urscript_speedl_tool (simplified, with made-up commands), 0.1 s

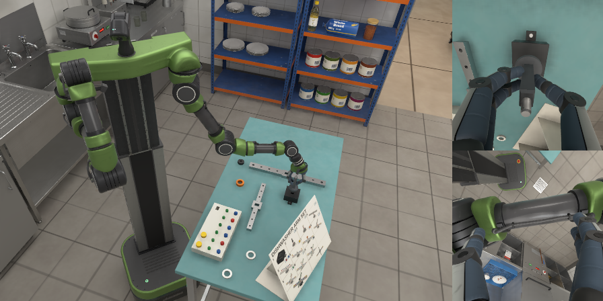R -461 792 1013, 0 100 0, 42 0 -91, 126, tips 0 -75 146, 12 74 147, -12 74 147. L 425 1475 1357, -4 100 0, 94 4 -35, 10, tips 0 14 145, 12 -13 146, -12 -13 147. Base. Camera 2451, 2 68 74, 100 -3 0

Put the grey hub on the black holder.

right: speedl(in_tool([0.000, 0.000, 0.000, 0.00, 0.00, 0.00]), a=5)
right: rq_move(0)
right: set_thumb([0.000, 0.000, 0.000])
right: set_index([0.000, 0.000, 0.000])
right: set_middle([0.000, 0.000, 0.000])
left: speedl(in_tool([0.004, 0.007, 0.029, 0.00, 0.00, 0.00]), a=5)
left: rq_move(255)
left: set_thumb([0.000, 0.000, 0.000])
left: set_index([0.000, 0.000, 0.000])
left: set_middle([0.000, 0.000, 0.000])
set_base([0.000, 0.000, 0.00])
